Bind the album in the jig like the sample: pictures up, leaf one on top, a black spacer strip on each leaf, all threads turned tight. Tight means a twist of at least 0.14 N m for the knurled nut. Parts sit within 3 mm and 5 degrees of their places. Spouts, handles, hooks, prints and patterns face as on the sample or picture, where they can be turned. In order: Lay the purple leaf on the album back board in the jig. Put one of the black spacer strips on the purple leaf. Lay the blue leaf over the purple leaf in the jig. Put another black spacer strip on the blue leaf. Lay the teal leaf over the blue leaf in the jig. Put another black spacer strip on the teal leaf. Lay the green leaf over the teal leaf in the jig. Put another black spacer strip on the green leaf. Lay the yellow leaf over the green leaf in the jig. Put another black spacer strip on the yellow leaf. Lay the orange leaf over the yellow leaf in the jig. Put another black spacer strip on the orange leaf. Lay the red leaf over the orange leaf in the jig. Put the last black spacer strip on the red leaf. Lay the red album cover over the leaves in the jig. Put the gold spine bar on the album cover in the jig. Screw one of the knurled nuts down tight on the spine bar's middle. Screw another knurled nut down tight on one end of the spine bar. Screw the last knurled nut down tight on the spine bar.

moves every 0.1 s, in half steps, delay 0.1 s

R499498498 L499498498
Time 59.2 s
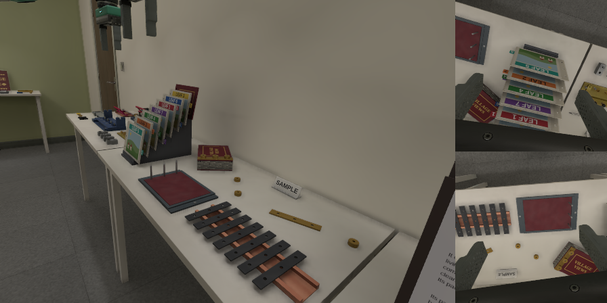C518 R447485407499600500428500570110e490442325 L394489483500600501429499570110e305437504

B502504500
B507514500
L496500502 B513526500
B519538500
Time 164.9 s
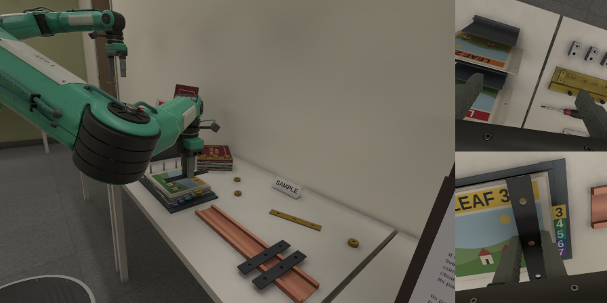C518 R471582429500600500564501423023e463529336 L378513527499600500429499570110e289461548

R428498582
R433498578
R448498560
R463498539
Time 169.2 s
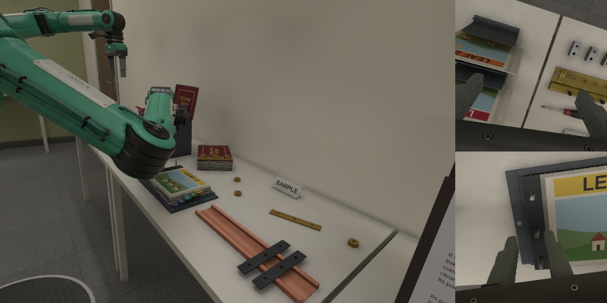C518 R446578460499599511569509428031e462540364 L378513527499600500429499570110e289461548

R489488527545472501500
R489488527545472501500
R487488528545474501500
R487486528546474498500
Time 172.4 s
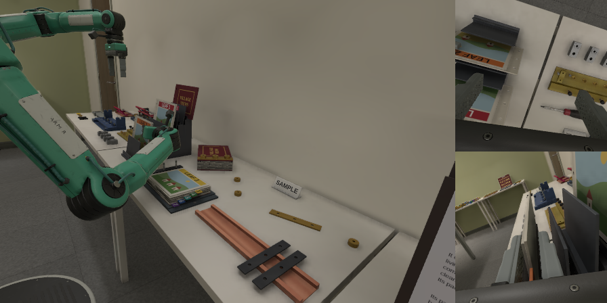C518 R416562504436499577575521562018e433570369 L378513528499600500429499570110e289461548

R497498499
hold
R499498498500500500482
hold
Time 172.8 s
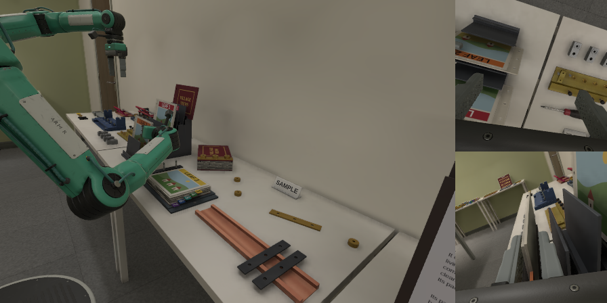C518 R416562504436499577575521562016e433570370 L378513527499600500429499570110e289461548

hold
hold
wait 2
R506490490
R517478481
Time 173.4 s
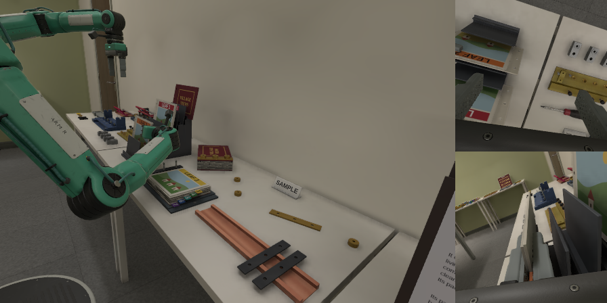C518 R416562504436499577575521562005e433570370 L378513527499600500429499570110e289461548

R532462465
R548452451
R561452436
R567458426
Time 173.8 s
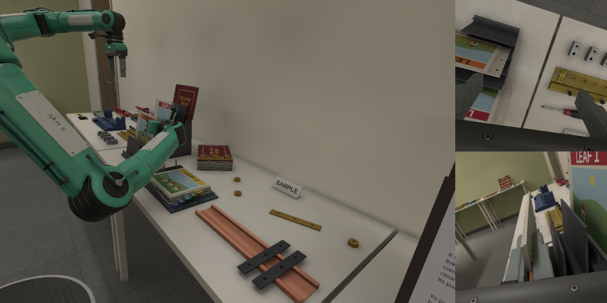C518 R426552494436499577575521562005e440565361 L378513527499600500429499570110e289461548

R568474419
R568488415
R568496415
R567500413
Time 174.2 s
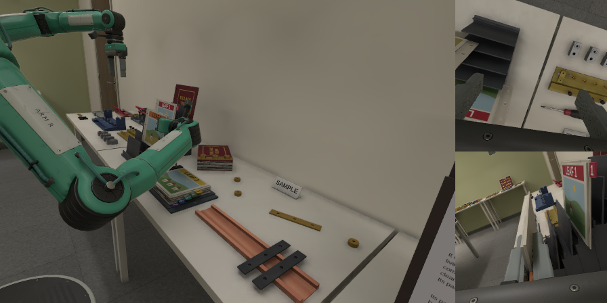C518 R440549478436499577575521562005e443561350 L378513527499600500429499570110e289461548

R567500413
R565502418497500504500
R556506436488500512500
R545510459480502523500
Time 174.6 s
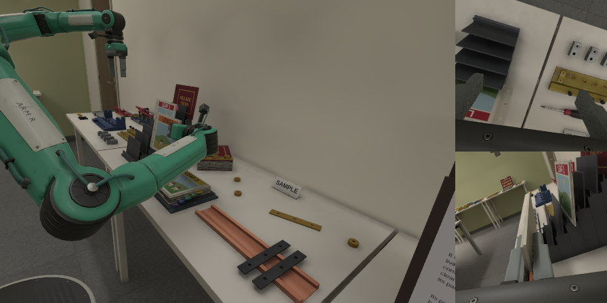C518 R455549460437499577575524562005e444556337 L378513527499600500429499570110e289461548

R535512477475502527500
R526514485475502527500
R524514486475502527500
R522516485473502528500
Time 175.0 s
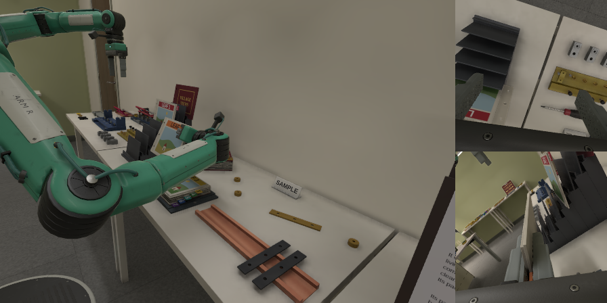C518 R462553455437501578568549554005e447552333 L378513527499600500429499570110e289461548

R522516485473502528500
R522520485475502527500
R521522484475502527500
R520522482473502526500
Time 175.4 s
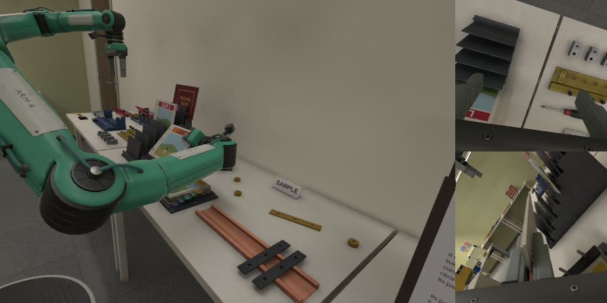C518 R468557452438503578555572542005e449549332 L378513527499600500429499570110e289461548

R517524481473502526500
R517526479473502528500
R514528478475502527500
R513530476475502527500
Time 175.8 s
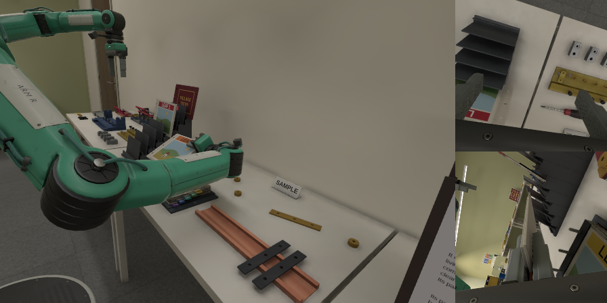C518 R472563448438506578539589525005e451546331 L378513527499600500429499570110e289461548

R512534474473504528500
R510534473473502528500
R509538472474502525500
R507538472476502524500
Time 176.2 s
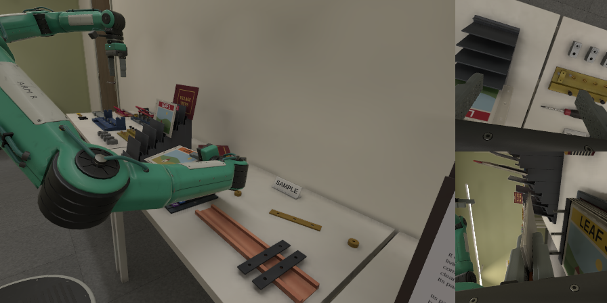C518 R475571442437508578519598506005e452544330 L378513527499600500429499570110e289461548

R503532479481502520500
R501522484486500513500
R500510491494500505500
hold
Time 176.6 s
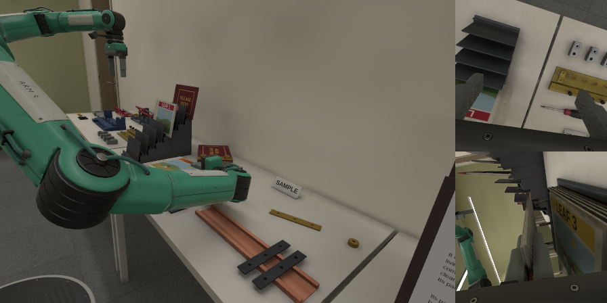C518 R476577438437509577506600493005e452543329 L378513527499600500429499570110e289461548

R497498499500500500500
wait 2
R496502502
R496508502
R497512499
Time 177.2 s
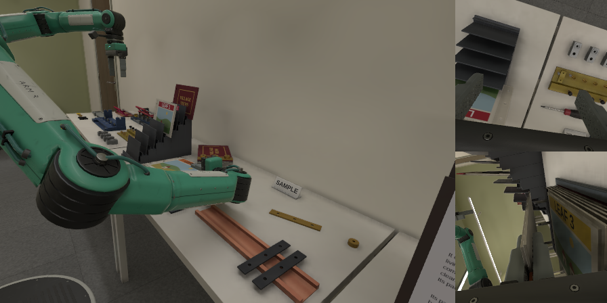C518 R476578438437509577505600492005e452544329 L378513527499600500429499570110e289461548

R497514499
R497516499
R497516499
hold
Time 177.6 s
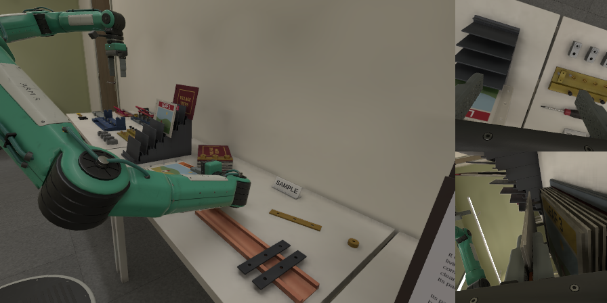C518 R476581438437509577505600493005e451545331 L378513527499600500429499570110e289461548

hold
R498498501
hold
hold
R497502499496500497500
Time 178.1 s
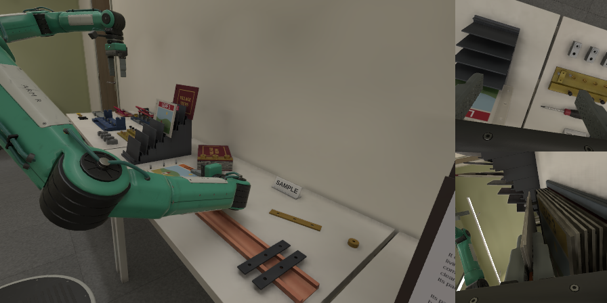C518 R476583438437509577506600493005e451546331 L378513527499600500429499570110e289461548

R498506501496500495500
R498504501496500495500
hold
R497498499
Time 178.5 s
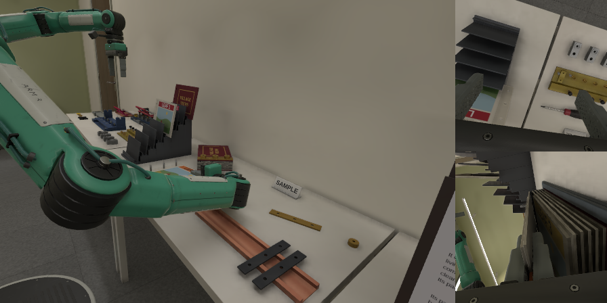C518 R476584439437513577508599490005e451545331 L378513527499600500429499570110e289461548

hold
hold
hold
hold
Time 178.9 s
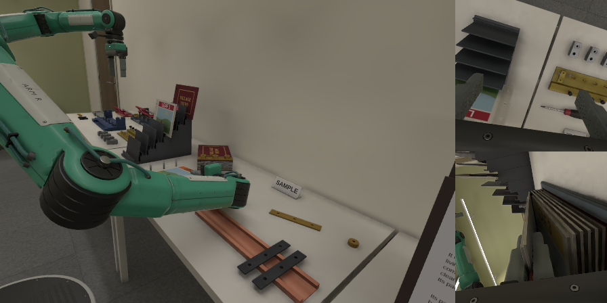C518 R476584439437513577508599490005e451545331 L378513527499600500429499570110e289461548

R496498502
hold
hold
R497496499
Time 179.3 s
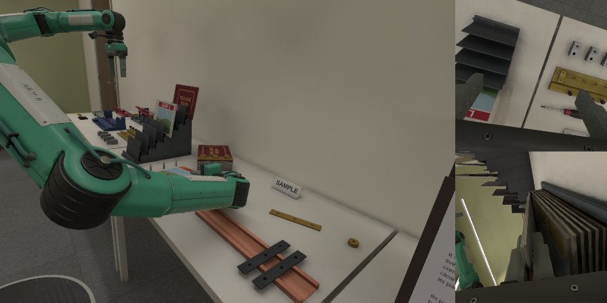C518 R476584439437513577508599490005e451545331 L378513527499600500429499570110e289461548

hold
R497498499500500500518
hold
hold
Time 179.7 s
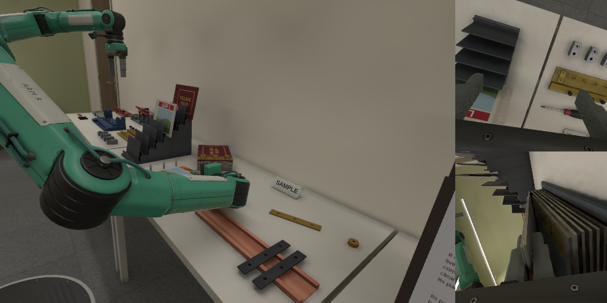C518 R476584439437513577508599490009e451545331 L378513527499600500429499570110e289461548

hold
hold
hold
R510498484
R524498467
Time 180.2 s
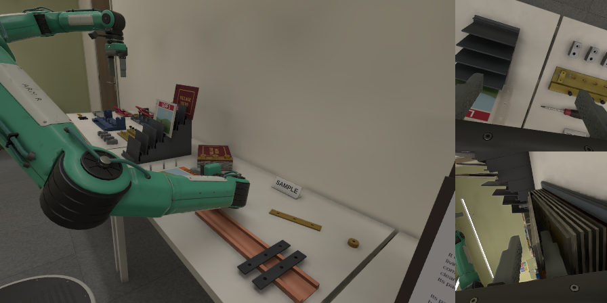C518 R476584439437513577508599490023e451545331 L378513527499600500429499570110e289461548

R536496454
R538498449
R539498446
R541496446
